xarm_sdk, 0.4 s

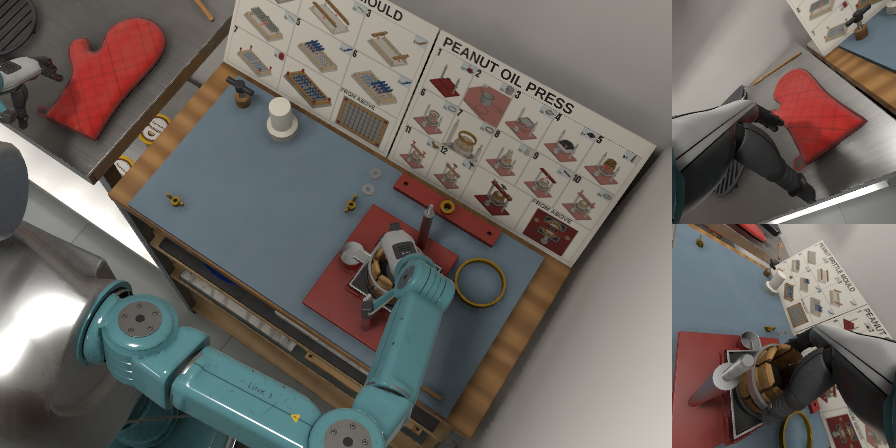R 373 -485 141, 1 -3 -100, 83 56 -1, 96, tips 6 -6 123, 23 107 124, 4 107 127. L 415 281 122, 0 0 -100, -100 0 0, 96, tips 15 12 123, 21 -106 124, 4 -106 125. Base. Camera -57 -578 1387, 34 16 -92, 42 -91 -1
right.set_servo_cartesian([373.2, -484.6, 141.2, -179.4, 1.7, 124.4])
right.set_gripper_position(850)
right.move_thumb(6.3, -5.6, 123.3)
right.move_index(22.6, 106.6, 123.9)
right.move_middle(3.8, 106.6, 126.7)
left.set_servo_cartesian([415.1, 281.3, 121.6, 180.0, 0.0, -90.0])
left.set_gripper_position(850)
left.move_thumb(15.1, 12.0, 123.1)
left.move_index(21.2, -105.7, 124.2)
left.move_middle(4.1, -106.2, 125.3)
base.move(0.0, 0.0, 0.0)

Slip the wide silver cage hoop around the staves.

right.set_servo_cartesian([373.3, -484.3, 131.5, -179.4, 1.8, 124.4])
right.set_gripper_position(729)
right.move_thumb(6.2, 15.4, 125.6)
right.move_index(22.1, 100.3, 125.9)
right.move_middle(4.2, 90.9, 128.4)
left.set_servo_cartesian([415.0, 281.4, 121.6, 180.0, 0.0, -90.0])
left.move_thumb(15.1, 11.9, 123.1)
left.move_middle(4.1, -106.1, 125.3)
base.move(-0.1, -0.1, 0.0)
